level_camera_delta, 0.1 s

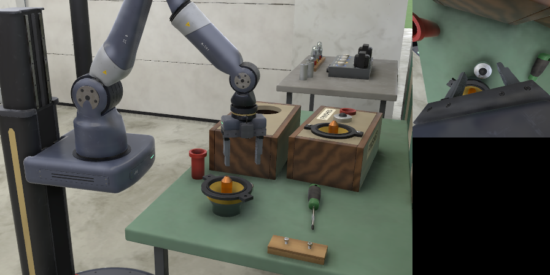R 95 477 1165, 0 100 0, 99 0 15, 72. Base. Camera 575, 0 33 94, 100 0 0

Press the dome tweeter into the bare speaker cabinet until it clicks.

R500502496500518500500 B500500500
